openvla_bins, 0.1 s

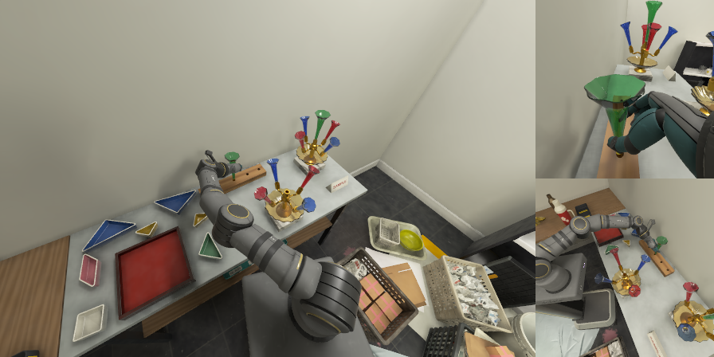R -165 -46 908, -18 7 98, 97 -12 19, 22, tips 13 16 104, 13 64 105, 5 37 62. Camera 768, 3 -65 -76

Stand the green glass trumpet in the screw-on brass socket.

128 128 128 128 128 128 70 128 128 128 128 128 128 128 128 128
